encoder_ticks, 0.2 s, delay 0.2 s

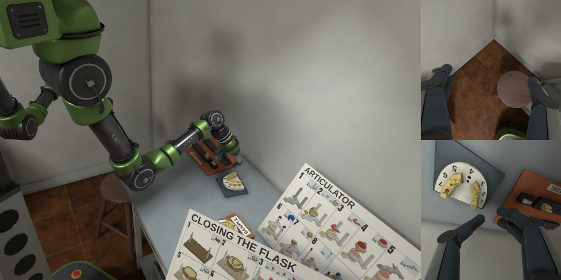R joints 16 15 93 -36 -83 -96, 600 -423 83, 33 -2 -94, 10 99 2, 20, tips 0 -19 146, 12 18 146, -12 18 147. L joints 30 10 90 45 -82 58, 610 416 53, 57 20 -80, 21 -97 -9, 126, tips 0 75 145, 12 -74 147, -12 -74 147. Torso joints 699. Base. Camera -331 -768 849, 75 36 -56, 48 -87 9
2228,2216,3106,1643,1100,952,20,0,-19,146,12,18,146,-12,18,147,2386,2157,3073,2559,1121,2706,126,0,75,145,12,-74,147,-12,-74,147,699,0,0,2048

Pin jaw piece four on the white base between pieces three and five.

2198,2086,3205,1717,1476,717,20,0,-19,145,12,18,146,-12,18,146,2386,2158,3072,2559,1121,2706,126,0,75,145,12,-74,147,-12,-74,147,699,0,0,2048
